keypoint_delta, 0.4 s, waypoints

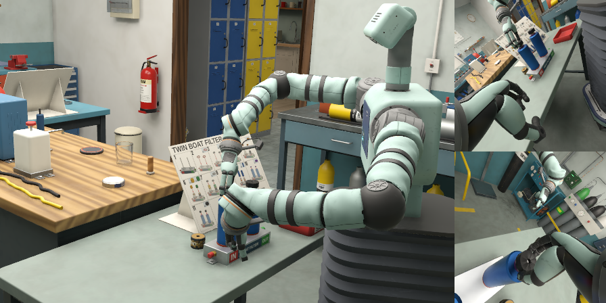R 26 524 1508, -1 100 0, -24 0 -97, 32, tips 9 17 104, 18 62 105, 3 61 105. L 51 573 1201, 17 98 8, 36 1 -93, 21, tips 14 -16 90, 14 -63 92, 5 -36 62. Base. Camera 722, 1 26 97, 100 -4 0

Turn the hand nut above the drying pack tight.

R499499500501501485499501517t508530489i499480494m500491497 L500500500501500496498500505t500500500i500500500m500500500 B500500500
